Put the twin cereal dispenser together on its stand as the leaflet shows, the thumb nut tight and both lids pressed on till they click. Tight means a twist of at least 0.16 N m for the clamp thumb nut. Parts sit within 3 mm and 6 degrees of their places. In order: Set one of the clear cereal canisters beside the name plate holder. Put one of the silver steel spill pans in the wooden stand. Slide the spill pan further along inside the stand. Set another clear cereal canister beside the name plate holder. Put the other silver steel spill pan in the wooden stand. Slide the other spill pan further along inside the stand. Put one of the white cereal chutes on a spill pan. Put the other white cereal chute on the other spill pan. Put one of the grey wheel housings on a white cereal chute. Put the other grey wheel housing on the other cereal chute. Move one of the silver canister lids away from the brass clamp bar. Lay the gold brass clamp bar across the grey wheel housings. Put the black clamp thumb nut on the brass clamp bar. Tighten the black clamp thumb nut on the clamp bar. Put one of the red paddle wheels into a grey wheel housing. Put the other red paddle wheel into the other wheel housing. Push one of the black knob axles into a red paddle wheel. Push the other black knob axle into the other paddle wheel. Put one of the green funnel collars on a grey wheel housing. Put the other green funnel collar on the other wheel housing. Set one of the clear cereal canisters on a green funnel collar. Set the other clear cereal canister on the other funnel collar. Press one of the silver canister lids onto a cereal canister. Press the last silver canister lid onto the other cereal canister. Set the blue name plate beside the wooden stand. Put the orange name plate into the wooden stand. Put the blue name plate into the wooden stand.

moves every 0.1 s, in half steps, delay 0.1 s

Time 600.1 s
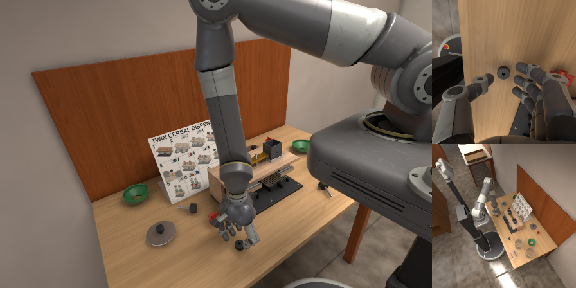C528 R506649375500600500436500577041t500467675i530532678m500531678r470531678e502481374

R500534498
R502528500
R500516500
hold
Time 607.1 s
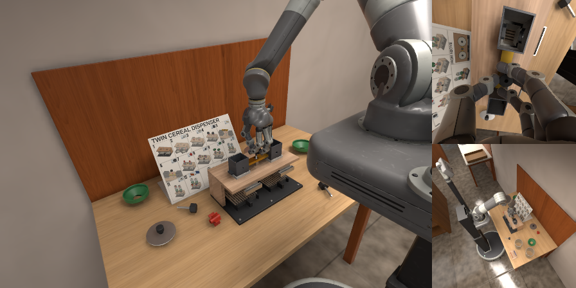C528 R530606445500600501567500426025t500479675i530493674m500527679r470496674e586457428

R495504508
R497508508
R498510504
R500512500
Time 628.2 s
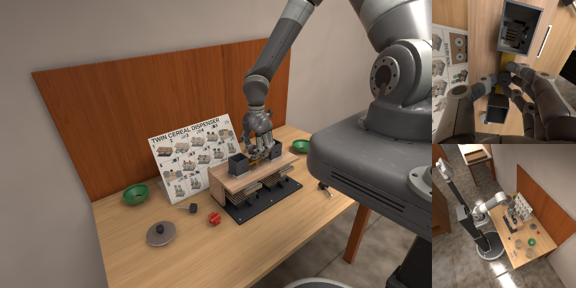C528 R530611445501600501567500426030t500473676i530511678m500527678r470507678e582459430

Rt500505499i500499499m500498500r500497499
Rt500513496i500497498m500494499r500493497
Rt500519493i500494497m500490498r500490496
R500500500500520500500i500494497m500491497
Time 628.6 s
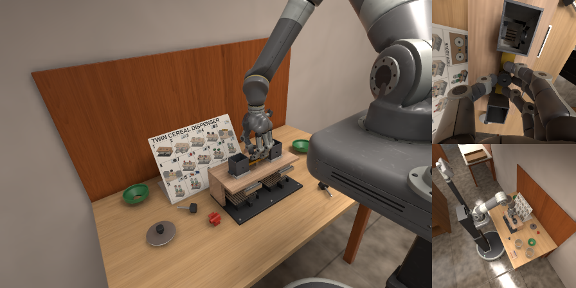C528 R530611445501600501567500426028t500475676i530507677m500526678r470504677e582459430

R500500500500548500500t500517494i500494498m500488497r500494498
R502498500500574502500t500516494
R502498498500592502500m500486496
R504500498500604500500m500485496
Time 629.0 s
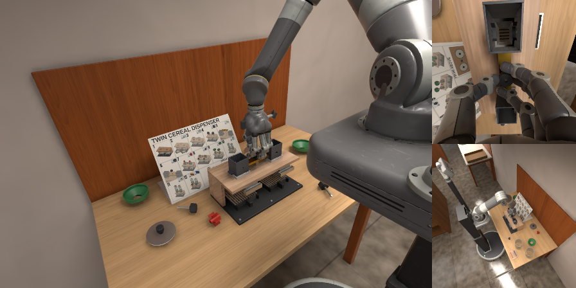C528 R529611446501600501547500412026t500479675i530501674m500527678r470496674e580458429

R502500498500608500500i500499500r500499500
R502498496500610500500
R502498496500610500500
R500500496502610500500t500516494m500484496
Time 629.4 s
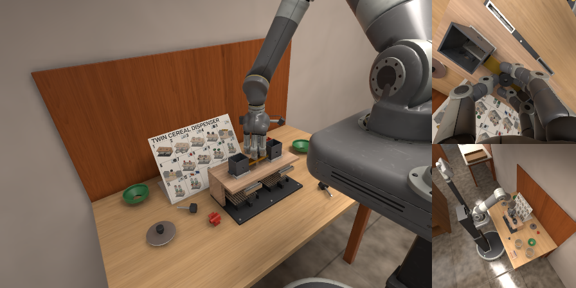C528 R530611446500600500460500408026t500479675i530499674m500527678r470495674e574456426

R500500496502610500500
R500498496502610500500
R498500496500610500500
R498500496500610502500
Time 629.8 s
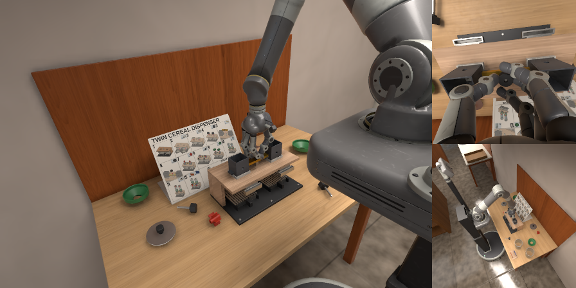C528 R531611446500600500409501458025t500479675i530499674m500527678r470494674e566453421

R496500496502610500500
R496500498502610500500
R496500498500610500500
R496500500500610500500
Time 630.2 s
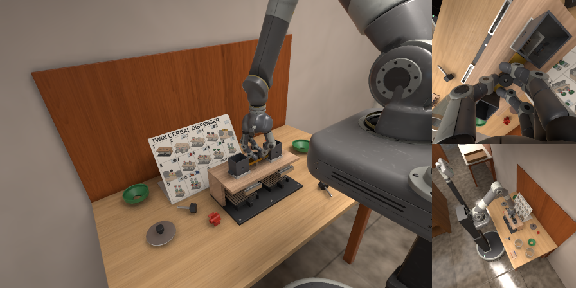C528 R531611445500600501413500549025t500479675i530499674m500527678r470494674e558451416

R496500500500610500500
R496500500500608500500
R496500502500610500500
R496500502500610500500
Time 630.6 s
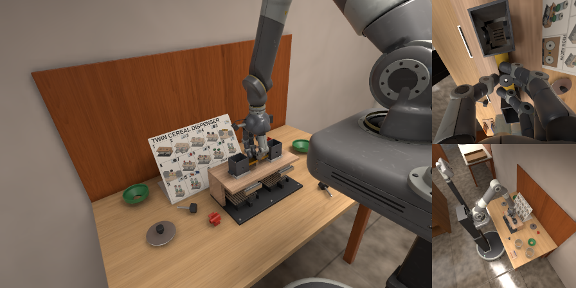C528 R530611444500600500468500595025t500479675i530499674m500528678r470494674e551451412

R498500504500610500500
R498500504500610500500e470504481
R498500504502610500500
R500500504500610500500i500499500m500483495r500499500
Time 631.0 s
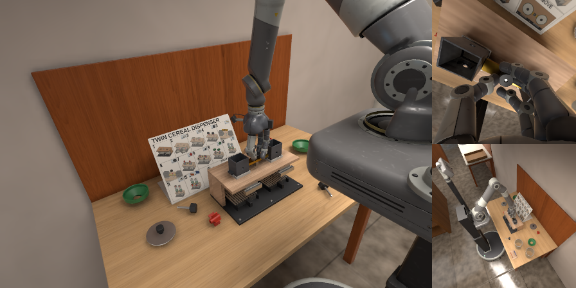C528 R529611444500600500558500581025t500479675i530499674m500528679r470494674e544452407

R502500504500610500500
R502500504500610500500
R504500504500608500500
R504500502500608500500
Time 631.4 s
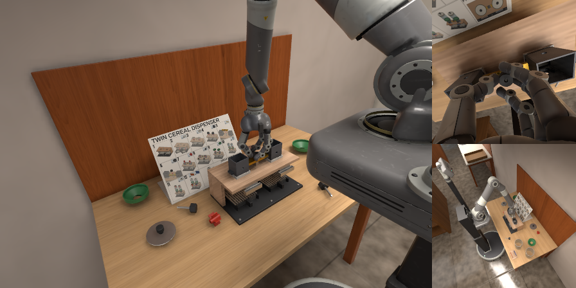C528 R529611445500600500598500521025t500479675i530498674m500527678r470494674e535454401

R504500502502608500500e464514473
R504500500502598500500
R504500500500580502500
R504500498500566500500
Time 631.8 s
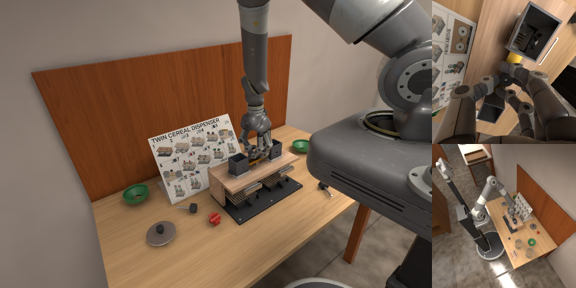C528 R529611446500600501577500436025t500479675i530498674m500528678r470493674e527457395

R504500498500558500500
R504500498500540500500
R502500496500516500500
hold
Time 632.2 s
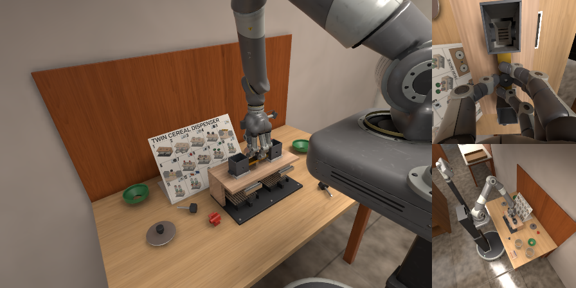C528 R529611446500600500543500410025t500479675i530498674m500527678r470493674e522460391

R502500496500500500500
hold
Rt500514495
Rt500507498m500492498
R502496496t500499500m500500501
R502486496t500499500i500502500m500502500r500502500
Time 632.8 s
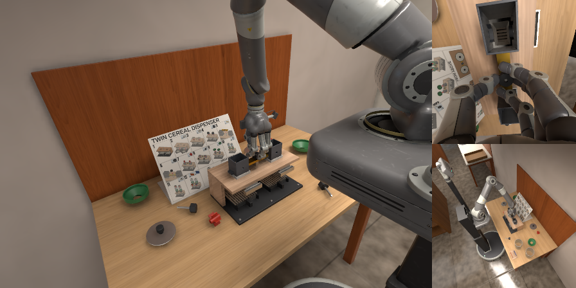C528 R529611446501600501541500409026t500479675i530498674m500527678r470493674e522460391

R502474498t500498499i500504500m500503499r500504500
R502468496500470500500t500497499i500505500m500504499r500505500
R502470496500422500500t500492500i500516502m500508500r500517502
R502480498500394500500t500490500i500524503m500508500r500524503
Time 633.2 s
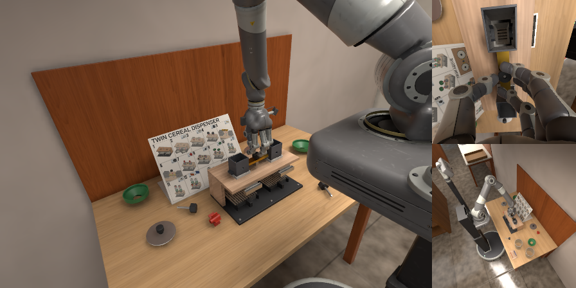C528 R529606445500600501550500413031t500476675i530501674m500530678r470496674e524456389

R502492500500386500500t500494501i500521503m500504500
R500498500500386498500t500498500i500516502m500499500r500520503
R500500500498386498500m500495500
R500500500498388500500m500493500r500509501
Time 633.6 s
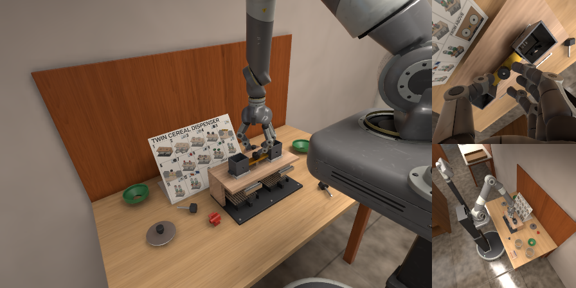C528 R530604445500600501595500469046t500468676i530523677m500537678r470518676e534450394

R500498502500388500500
R502498500500386500500
R500500498498386500500
R500500500498388500500
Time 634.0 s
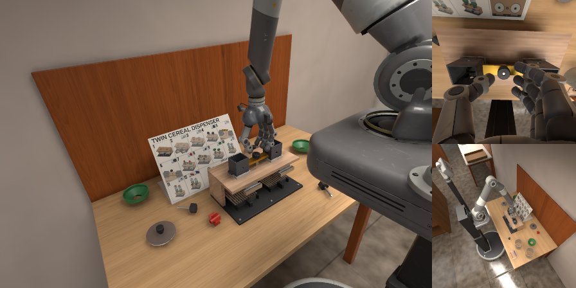C528 R530604445500600501578499563038t500468676i530529678m500530678r470529678e543447400

R500500500500388500500
R500500500500386500500
R500500500500388500500
R500500500498388500500
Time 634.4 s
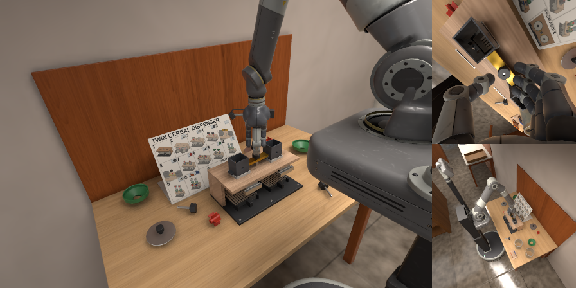C528 R530604445500600501501499600038t500468676i530529678m500530678r470529678e551446406

R502500500498388498500
R500500500500388498500
R500500500500388500500
R500500500500388500500
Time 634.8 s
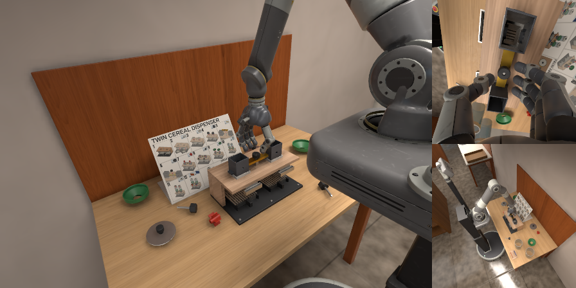C528 R530604445501600501423500564038t500468676i530529678m500530678r470529678e558446410

R502500500500388500500
R500500500498388500500
R500500500498388498500
R500500502500386500500
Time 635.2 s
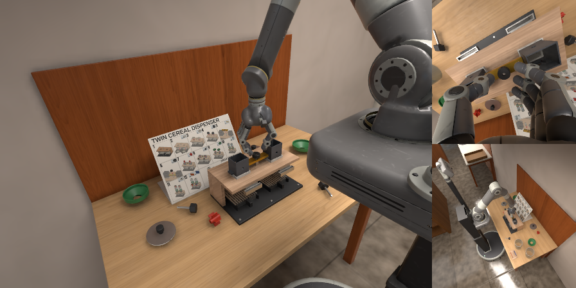C528 R530604445500600500402500483038t500468676i530529678m500530678r470529678e566448416

R500500500500386500500
R502500498500388500500
R500500500500390500500
R500500500500392500500
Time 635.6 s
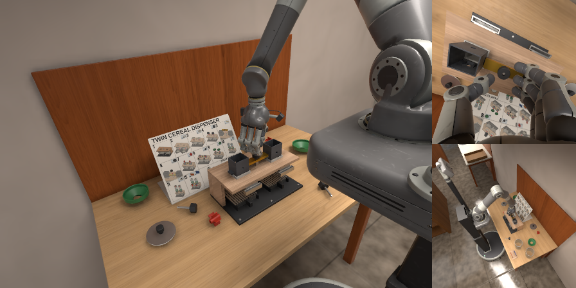C528 R530604445500600501451500413038t500468676i530529678m500530678r470529678e574450420

R500500500500394500500
R500500500500394500500
R500500500500396500500e540522525
R500506500500410498500e553536536
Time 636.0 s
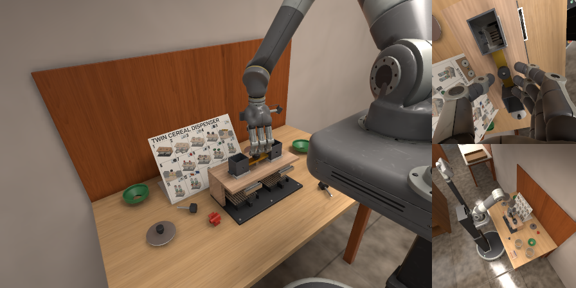C528 R530604445500600501531501405038t500468676i530529678m500530678r470529678e581453425

R500524500500450500500e538544539
R500536502e507536530
R498532500500500500500e491522517
R498522498
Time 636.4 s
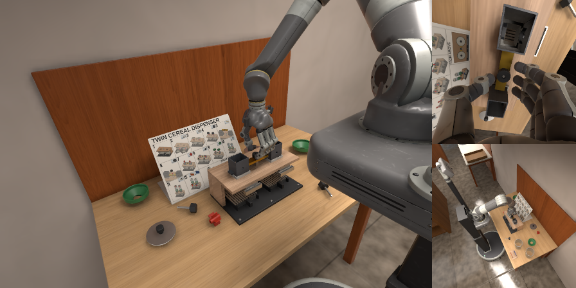C528 R530607445500600500568500426038t500468676i530529678m500530678r470529678e588461432

R500510500
hold
hold
Rt500501500i500499500m500498500r500499500
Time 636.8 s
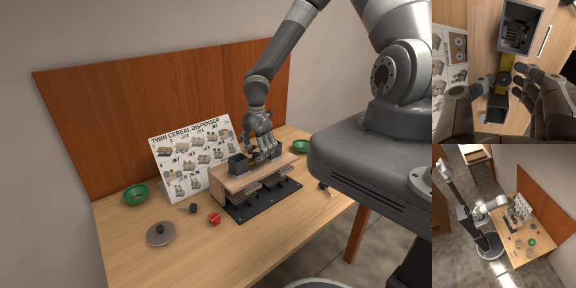C528 R530611445500600500567500426038t500468676i530529678m500530678r470529678e587463433

Rt500504500i500496500m500495500r500495500
Rm500495500
Rt500504500i500496500m500495500r500495500
Rt500504500i500496500m500499500r500495500
R500500500t500504500i500496500r500495500
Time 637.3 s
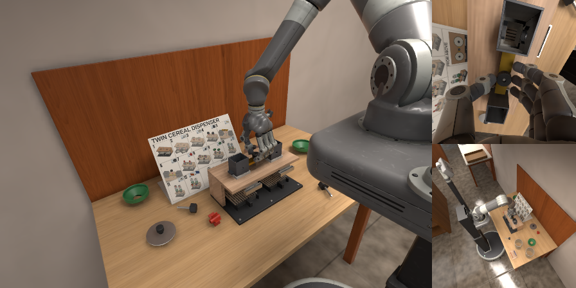C528 R530611445500600500567500426031t500472676i530525678m500526678r470525678e587463433

Rt500499500i500496500r500495500
Ri500496500r500495500
Ri500496500r500495500
Ri500496500r500495500
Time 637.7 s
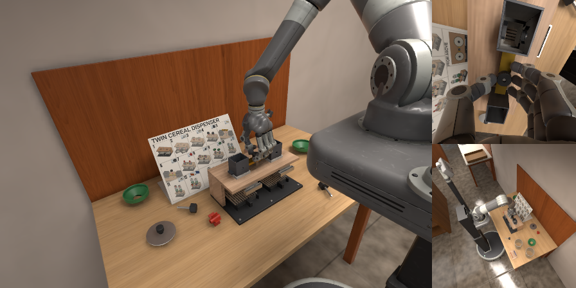C528 R530611445500600500567500426031t500472676i530520678m500526679r470519678e587463433

Ri500496500r500495500
Ri500496500r500495500
Ri500496500r500495500
Ri500496500r500495500
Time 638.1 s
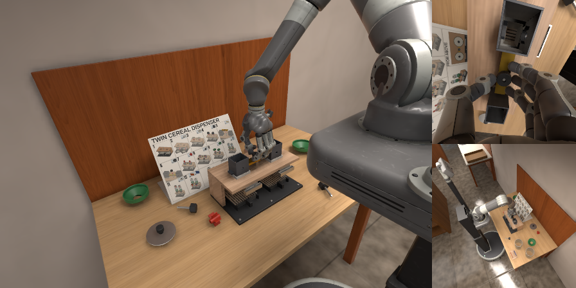C528 R530611445500600500567500426031t500472676i530516678m500526679r470513678e587463433

Ri500496500r500495500
Ri500496500
Ri500496500
Ri500496500
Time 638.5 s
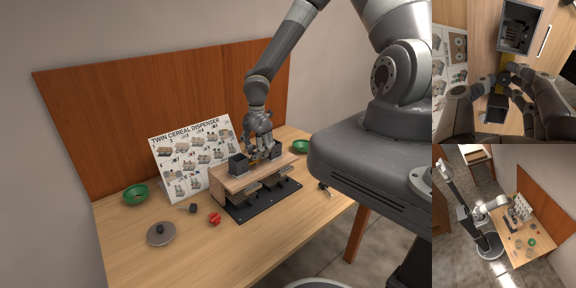C528 R530611445500600500567500426031t500472676i530512678m500526679r470508678e587463433

Rt500507498i500498499m500495498r500497498
Rt500518494i500493497m500489497r500491496
Rt500527489i500489494m500484495r500486494
R498500502500520500500t500526489i500489495m500483495r500488495
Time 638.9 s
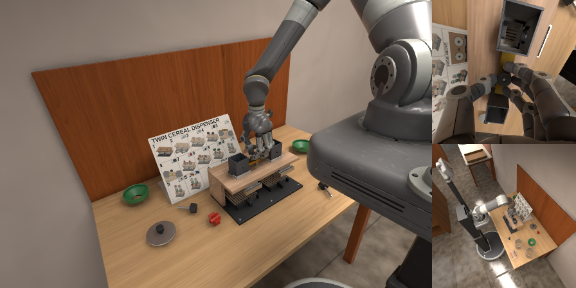C528 R530611445500600500567500426028t500475675i530507677m500525678r470504676e587463433

R498500504500548500500t500525489i500492496m500480493r500492496
R500500504500574500500t500523490i500496499m500477493r500496498e464480483
R504500502500596500500m500475492e443466469
R504498500502608500500i500499500r500498500
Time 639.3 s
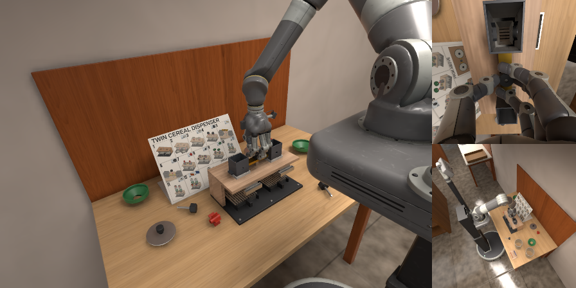C528 R529612446500600500539500408025t500480674i530496672m500528679r470492671e583461432

R504498500502608500500i500499500m500474492
R506498497502608502500
R504500498502608500500
R504500496502608500500
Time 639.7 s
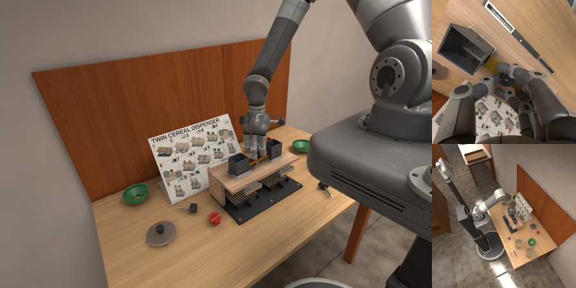C528 R530611446500600500458500409025t500480674i530495672m500528679r470490671e575456427

R504498496502608500500
R501498494500608500500
R501500494500608498500
R499500494500608498500
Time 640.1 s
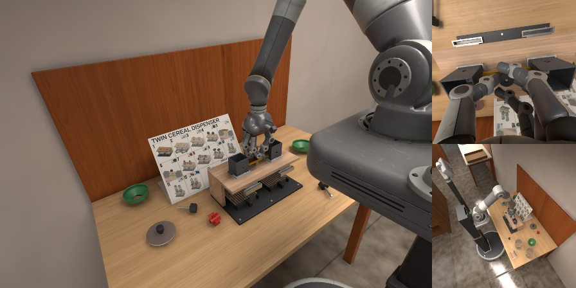C528 R531611446499600500405499470025t500480674i530495672m500528679r470490671e567453422

R497500494502610498500
R497500494502608498500
R495500494500608500500
R496500496500608500500t500521491i500499500m500473491
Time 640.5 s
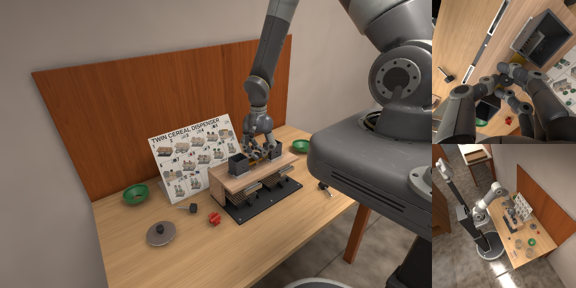C528 R531612444500600501414499551025t500480674i530495672m500529679r470490671e559451417

R496500496498608498500
R494500499498608500500
R494500499500608500500
R494500501500608500500
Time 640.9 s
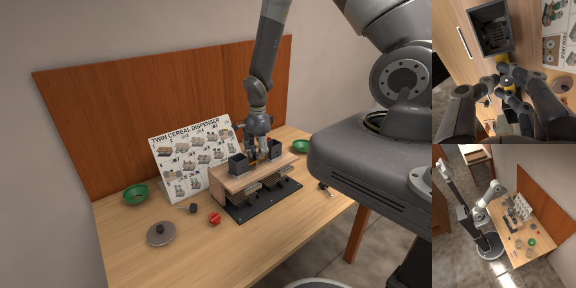C528 R530612444500600501471499596025t500480674i530494672m500529679r470490671e551451412

R494500501498608500500
R494500503498608500500
R496500502500608500500i500499500m500471491r500499500
R496500504500606500500
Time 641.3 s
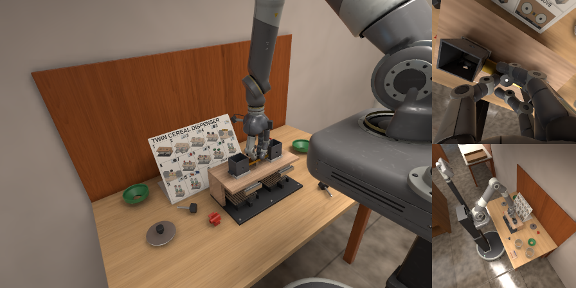C528 R529612444500600501561499579025t500480674i530494672m500529679r470490671e543452407

R498500504500606502500
R498500504500582502500
R500500502500548500500
R500500502500528500500
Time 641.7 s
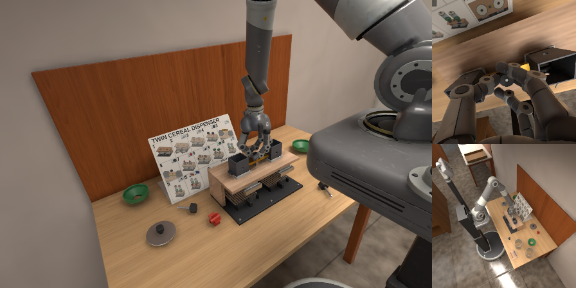C528 R528612445500600501599500516025t500481674i530493672m500529679r470489671e535454401

R500500502500524502500
R500500502500526502500
R500500502500526502500
R500500502500526502500
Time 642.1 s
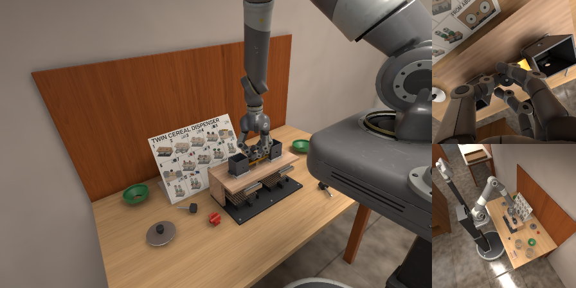C528 R528612445501600501600499498026t500481674i530493672m500529679r470489671e532455399

R502500502500526502500m500470490r500499500
R502500502500522502500
R502500502500514500500
R502500502500510500500
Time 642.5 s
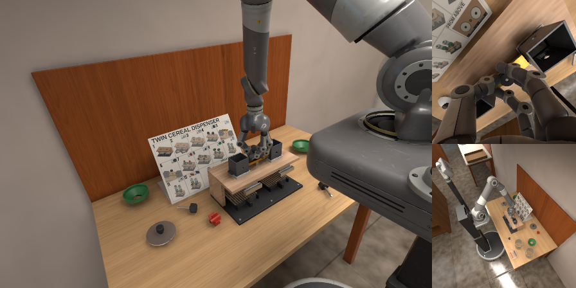C528 R528612445500600501598500479025t500481674i530493672m500529679r470489671e531455398

R502500502500510502500
R502500500500510502500
R502500500500510500500t500520492m500470489
R500500500500516500500
